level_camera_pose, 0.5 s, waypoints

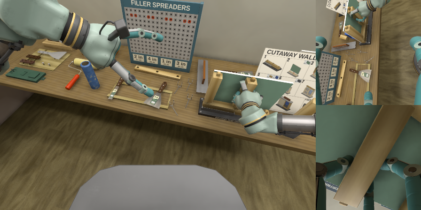R 393 506 487, 29 30 91, -95 1 31, 43, tips 0 -36 147, 22 14 145, -23 14 145. L -39 250 322, 71 67 22, 20 10 -97, 142, tips 0 82 147, 71 -41 147, -71 -41 147. Base. Head 0 52. Camera 690, 0 78 62, 100 0 0
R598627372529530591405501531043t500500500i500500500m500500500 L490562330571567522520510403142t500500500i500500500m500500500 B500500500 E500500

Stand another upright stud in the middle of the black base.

R598626372529530591405501531060t500491500i512507501m489506501 L490563330
